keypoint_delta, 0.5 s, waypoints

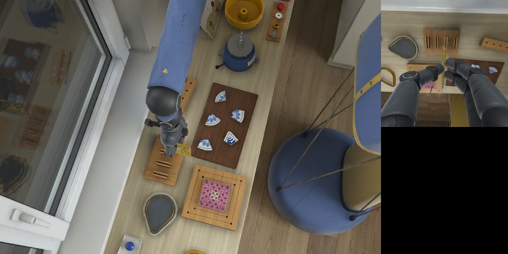R -114 1404 437, -1 100 -1, 29 1 96, 0, tips 0 -12 176, 15 10 178, -15 9 178. Camera 1625, -4 94 33, 100 5 0

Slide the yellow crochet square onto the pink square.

R507498526537479428553484418t500509496i500493497m500493497
